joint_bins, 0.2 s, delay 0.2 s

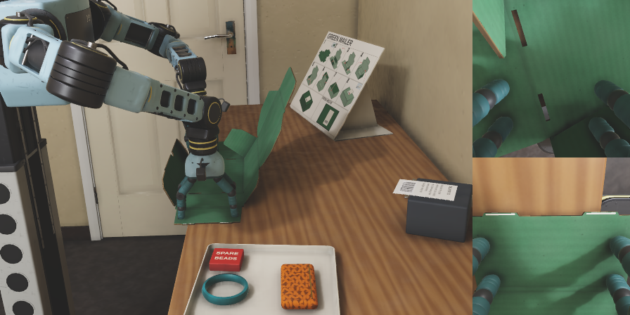R joints 85 55 -113 111 -103 66 59, 410 -222 16, 0 0 -100, -100 -1 0, 99, tips 18 -59 131, 19 57 132, -19 58 131, -19 -55 132. L joints 58 53 -84 124 -119 71 -33, 374 117 33, 10 -20 -97, -26 -95 17, 69, tips 18 43 131, 19 -42 131, -19 -43 131, -19 43 131. Torso joints 722. Base. Camera 530 -1318 534, -4 94 -34, 100 3 -5

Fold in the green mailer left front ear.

128 128 128 128 128 128 128 231 128 128 128 128 128 128 128 128 128 128 128 128 129 142 133 124 144 125 117 93 128 120 127 128 142 126 128 142 126 128 114 126 128 128 128 128
